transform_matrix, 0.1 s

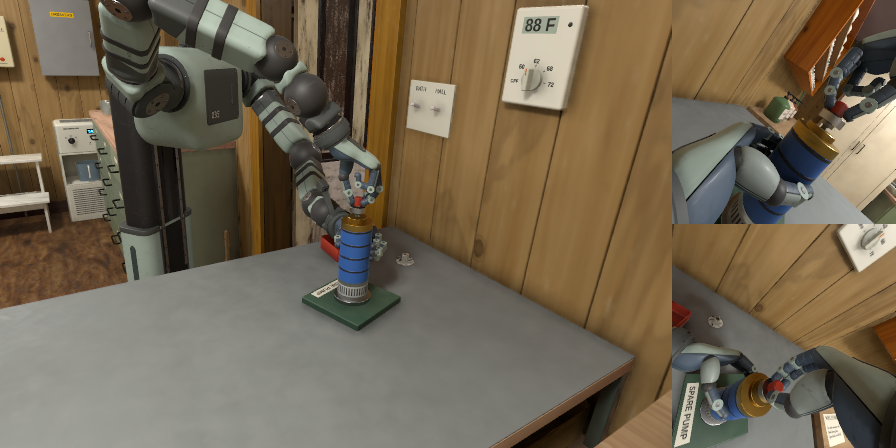R 554 -247 217, 0 0 -100, 92 39 0, 9, tips 12 29 104, 20 50 105, 5 49 104, -8 34 51. L 556 -243 125, 14 -99 -3, -99 -14 -1, 52, tips 13 -6 104, 18 -71 105, 4 -71 105, -10 -70 102. Base. Camera 752 -983 470, -29 88 -37, 95 32 4
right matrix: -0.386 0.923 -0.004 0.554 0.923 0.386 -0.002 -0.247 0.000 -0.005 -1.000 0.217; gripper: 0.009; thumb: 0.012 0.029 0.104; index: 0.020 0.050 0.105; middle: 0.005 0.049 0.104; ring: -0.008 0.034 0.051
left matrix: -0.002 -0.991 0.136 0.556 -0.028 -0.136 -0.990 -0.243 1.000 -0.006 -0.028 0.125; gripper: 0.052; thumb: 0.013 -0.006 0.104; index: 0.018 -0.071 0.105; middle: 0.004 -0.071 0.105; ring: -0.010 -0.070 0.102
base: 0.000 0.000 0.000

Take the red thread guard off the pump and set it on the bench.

right matrix: -0.386 0.923 -0.004 0.555 0.923 0.386 -0.001 -0.247 0.000 -0.004 -1.000 0.217; gripper: 0.000; thumb: 0.014 0.039 0.101; index: 0.019 0.045 0.103; middle: 0.005 0.046 0.103; ring: -0.008 0.034 0.049
left matrix: -0.002 -0.991 0.136 0.556 -0.028 -0.136 -0.990 -0.244 1.000 -0.006 -0.028 0.124; gripper: 0.037; thumb: 0.014 -0.026 0.102; index: 0.018 -0.061 0.105; middle: 0.004 -0.066 0.104; ring: -0.010 -0.068 0.102
